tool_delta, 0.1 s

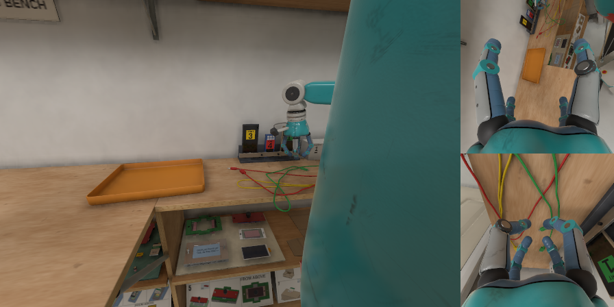R 245 194 530, 19 98 5, 45 -13 88, 30, tips 0 -22 123, 22 0 123, 0 22 123, -22 0 123. L -247 -161 17, 39 55 74, 85 9 -52, 126, tips 0 73 123, 73 0 123, 0 -73 123, -73 0 123. Base. Head -57 20. Camera 282, 0 34 94, 100 0 0

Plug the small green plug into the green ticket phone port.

R493511506503494517499t500500500i500500500m500500500r500500500 L500500500 B500500500
